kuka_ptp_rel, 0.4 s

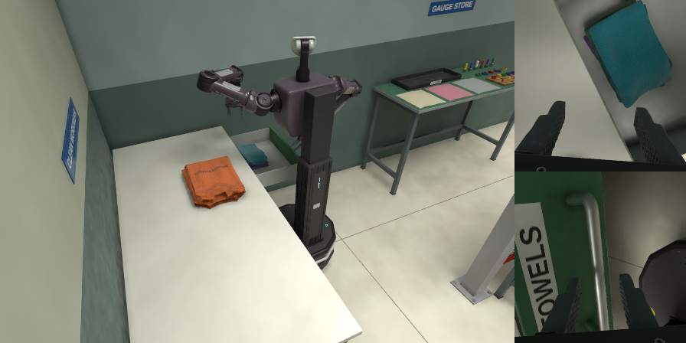R joints 50 63 -114 98 -4 25 -60, 313 -139 701, 6 82 -57, -5 -57 -82, 37. L joints 129 53 -123 119 -78 18 -62, 420 237 1002, 0 0 -100, -56 -83 0, 67. Torso joints 719. Base. Camera -1276 917 1921, 72 -35 -60, -45 -89 -3

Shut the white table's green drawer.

R: PTP_REL {A1 -1.42, A2 -3.73, A3 0.47, A4 -2.07, A5 0.81, A6 -1.66, A7 0.22}
L: PTP_REL {A1 0.05, A2 0.02, A3 0.04, A4 0.14, A5 -0.02, A6 -0.01, A7 0.12}
